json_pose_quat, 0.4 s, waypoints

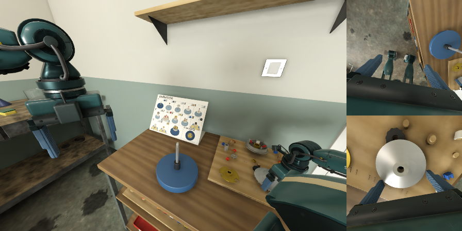R 169 -595 33, 9 -4 -99, -33 -94 1, 110. L 416 24 333, 0 0 -100, 0 -100 0, 110. Base. Head -30 25. Camera 109 -46 514, 79 -45 -42, -50 -87 0
{"right": {"position": [0.169, -0.595, 0.033], "rotation": [0.014, 0.985, -0.166, 0.049], "gripper": 0.110}, "left": {"position": [0.416, 0.024, 0.333], "rotation": [0.000, -1.000, 0.000, 0.000], "gripper": 0.110}, "base": [0.000, 0.000, 0.000], "head": [-0.524, 0.435]}

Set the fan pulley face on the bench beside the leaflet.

{"right": {"position": [0.174, -0.598, 0.029], "rotation": [0.014, 0.985, -0.166, 0.050]}, "left": {"position": [0.416, 0.023, 0.332]}, "base": [0.000, 0.000, 0.001], "head": [-0.523, 0.435]}
